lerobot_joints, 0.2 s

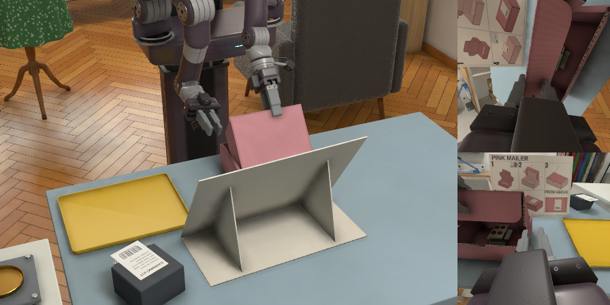R joints -15 42 56 104 12 -102 -7, 460 -133 121, 98 4 -19, 8 -98 20, 18. L joints -27 33 15 112 45 -24 -112, 520 25 168, 65 -1 -76, -76 2 -65, 36. Torso joints 794. Base. Camera 2004 -646 1044, -80 29 -52, 35 94 -2
{"right_j1.pos": -14.5, "right_j2.pos": 42.5, "right_j3.pos": 56.0, "right_j4.pos": 104.5, "right_j5.pos": 12.2, "right_j6.pos": -101.6, "right_j7.pos": -6.8, "right_grip.pos": 20, "left_j1.pos": -27.2, "left_j2.pos": 32.7, "left_j3.pos": 15.2, "left_j4.pos": 112.0, "left_j5.pos": 44.9, "left_j6.pos": -23.9, "left_j7.pos": -112.2, "left_grip.pos": 38, "t1.pos": 793.8, "forward.pos": 0.0, "left.pos": 0.0, "turn_left.pos": 0.0}

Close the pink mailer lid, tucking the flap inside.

{"right_j1.pos": -9.7, "right_j2.pos": 42.7, "right_j3.pos": 56.8, "right_j4.pos": 105.2, "right_j5.pos": 8.3, "right_j6.pos": -103.8, "right_j7.pos": -17.8, "right_grip.pos": 20, "left_j1.pos": -28.5, "left_j2.pos": 31.9, "left_j3.pos": 21.2, "left_j4.pos": 112.9, "left_j5.pos": 35.2, "left_j6.pos": -33.1, "left_j7.pos": -101.5, "left_grip.pos": 37, "t1.pos": 793.7, "forward.pos": 0.0, "left.pos": 0.0, "turn_left.pos": 0.0}
